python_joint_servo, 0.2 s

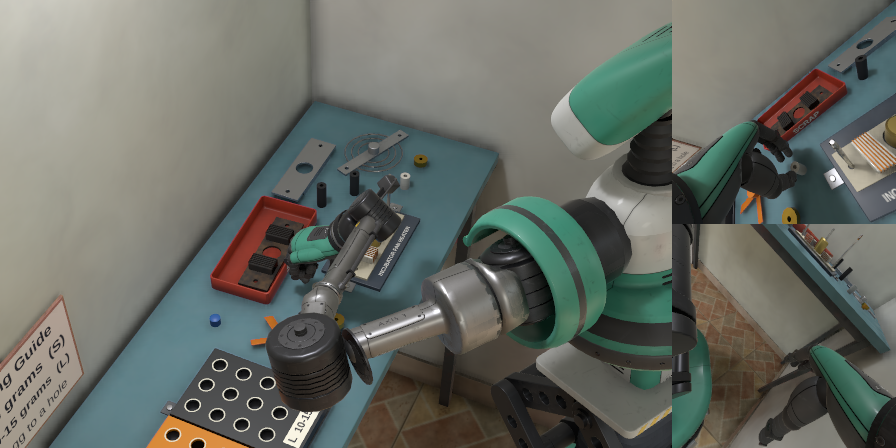R joints -41 43 3 136 43 -45 -24, 262 -200 693, 0 0 -100, 71 71 0, 96, tips 15 -12 123, 21 106 124, 4 106 125, -12 107 122, -28 104 102. L joints 67 81 -75 137 37 -82 91, 426 292 854, 0 0 -100, -87 -50 0, 19, tips 15 -30 125, 24 -64 126, 6 -64 125, -10 -41 66, -21 -39 59. Torso joints 216. Base. Camera -554 938 2123, 59 -41 -70, -57 -82 0
right.servo_j([-0.718, 0.745, 0.054, 2.376, 0.751, -0.784, -0.423])
right.gripper.move(0.096)
right.move_thumb(0.015, -0.012, 0.123)
right.move_index(0.021, 0.106, 0.124)
right.move_middle(0.004, 0.106, 0.125)
right.move_ring(-0.012, 0.107, 0.122)
right.move_little(-0.028, 0.104, 0.102)
left.servo_j([1.176, 1.411, -1.304, 2.385, 0.652, -1.430, 1.593])
left.gripper.move(0.019)
left.move_thumb(0.015, -0.030, 0.125)
left.move_index(0.024, -0.064, 0.126)
left.move_middle(0.006, -0.064, 0.125)
left.move_ring(-0.010, -0.041, 0.066)
left.move_little(-0.021, -0.039, 0.059)
torso.move(0.216)
base.move(0.000, 0.000, 0.000)

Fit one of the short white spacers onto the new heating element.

right.servo_j([-0.714, 0.745, 0.050, 2.371, 0.751, -0.783, -0.424])
right.move_ring(-0.013, 0.107, 0.122)
left.servo_j([1.193, 1.407, -1.332, 2.380, 0.643, -1.425, 1.600])
left.move_thumb(0.015, -0.029, 0.125)
left.move_middle(0.006, -0.064, 0.126)
torso.move(0.217)
